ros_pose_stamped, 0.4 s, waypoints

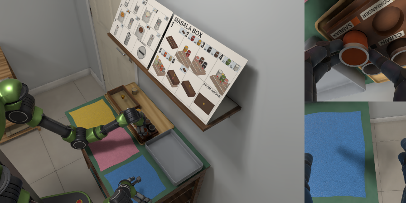R 598 -163 133, 53 21 -82, 37 -93 0, 126, tips 0 -75 146, 12 74 147, -12 74 147. L 692 251 68, 24 -9 -97, 32 95 0, 34, tips 0 26 144, 12 -25 146, -12 -25 146. Base. Camera 554 -700 1343, 14 68 -72, 98 -20 0
right_pose: {position: {x: 0.5978, y: -0.1626, z: 0.1332}, orientation: {x: -0.937, y: -0.178, z: -0.295, w: 0.057}}
right_gripper: {position: 0.1261}
right_thumb: {thumb_x: 0.0000, thumb_y: -0.0749, thumb_z: 0.1456}
right_index: {index_x: 0.0115, index_y: 0.0737, index_z: 0.1467}
right_middle: {middle_x: -0.0115, middle_y: 0.0736, middle_z: 0.1467}
left_pose: {position: {x: 0.6917, y: 0.2511, z: 0.0678}, orientation: {x: 0.159, y: 0.979, z: -0.023, w: 0.127}}
left_gripper: {position: 0.0340}
left_thumb: {thumb_x: 0.0000, thumb_y: 0.0258, thumb_z: 0.1444}
left_index: {index_x: 0.0115, index_y: -0.0254, index_z: 0.1464}
left_middle: {middle_x: -0.0115, middle_y: -0.0253, middle_z: 0.1462}
base: {forward: 0.0000, left: 0.0000, turn_left: 0.000}

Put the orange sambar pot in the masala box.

right_pose: {position: {x: 0.5980, y: -0.1620, z: 0.1338}, orientation: {x: -0.936, y: -0.180, z: -0.296, w: 0.057}}
left_pose: {position: {x: 0.6913, y: 0.2503, z: 0.0575}, orientation: {x: 0.161, y: 0.978, z: -0.022, w: 0.127}}
left_gripper: {position: 0.0197}
left_thumb: {thumb_x: 0.0000, thumb_y: 0.0149, thumb_z: 0.1415}
left_index: {index_x: 0.0115, index_y: -0.0146, index_z: 0.1436}
left_middle: {middle_x: -0.0115, middle_y: -0.0157, middle_z: 0.1436}
